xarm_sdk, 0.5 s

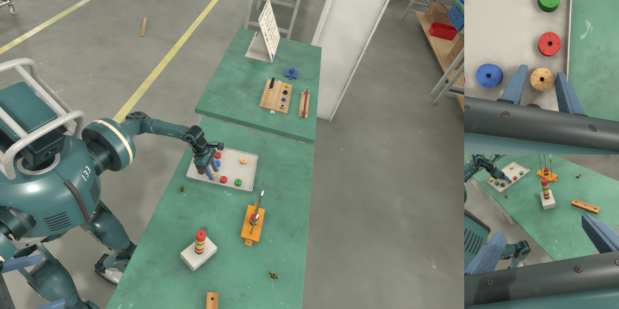R 303 -199 354, 29 81 -50, 95 -31 4, 110. L 303 504 24, 47 9 -88, 18 -98 0, 41. Base. Camera 683 -264 1045, -26 64 -72, 86 50 14
right.set_servo_cartesian([303.4, -199.0, 354.1, 175.9, -59.7, 75.2])
right.set_gripper_position(850)
left.set_servo_cartesian([303.3, 503.8, 24.0, -179.9, -28.4, 10.4])
left.set_gripper_position(315)
base.move(0.0, 0.0, 0.0)

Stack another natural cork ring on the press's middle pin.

left.set_servo_cartesian([303.3, 503.8, 22.0, -179.9, -28.4, 10.4])
left.set_gripper_position(6)
